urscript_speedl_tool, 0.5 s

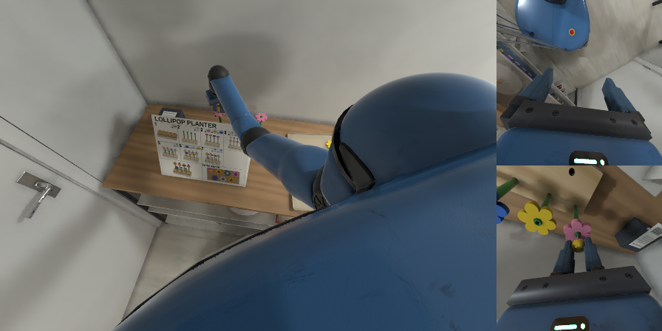R -145 668 709, -16 94 30, -90 -1 -45, 23. L -237 751 -103, 0 100 0, -82 0 -58, 94. Base. Camera 864, 0 87 50, 100 0 0

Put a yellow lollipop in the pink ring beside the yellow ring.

speedl(in_tool([0.005, 0.000, 0.013, 0.00, 0.00, 0.00]), a=5) # right
rq_move(254) # right
speedl(in_tool([0.000, 0.000, 0.000, 0.00, 0.00, 0.00]), a=5) # left
rq_move(0) # left
set_base([0.000, 0.000, 0.000])
